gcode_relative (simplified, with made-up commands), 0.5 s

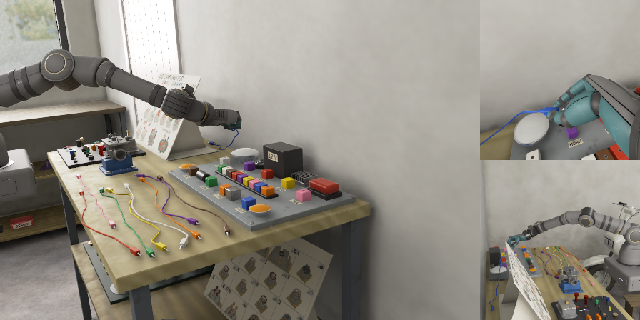R 698 -231 139, 50 63 -59, 81 -59 5, 0, tips 14 30 104, 13 49 105, 5 37 55. Base. Camera 141 -1334 378, 45 86 -26, 88 -48 -6

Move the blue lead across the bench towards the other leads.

G91 G1 X-95.4 Y-69.8 Z-7.2 A0.6 B1.1 C1.7 S0.0
M100 (thumb) 0.6 0.9 -0.1
M100 (index) 0.2 -1.5 -0.2
